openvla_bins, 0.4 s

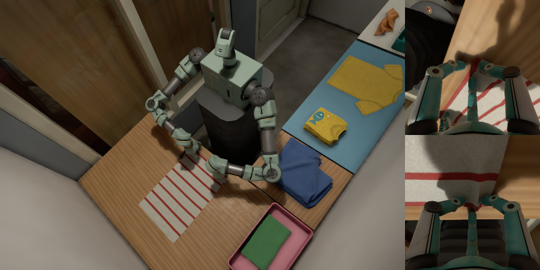R -42 106 1554, 26 35 90, -29 -86 42, 34, tips 0 -24 146, 22 14 146, -21 12 147. L 119 230 1461, 25 35 90, 29 86 -41, 32, tips 0 23 146, 21 -12 147, -22 -13 146. Base. Camera 2204, -16 -45 -88

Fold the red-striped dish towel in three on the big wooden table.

130 132 126 128 128 128 35 128 133 128 124 125 128 132 126 128 124 127 130 128 128 128 36 128 124 129 124 131 128 131 129 129 128 128 128
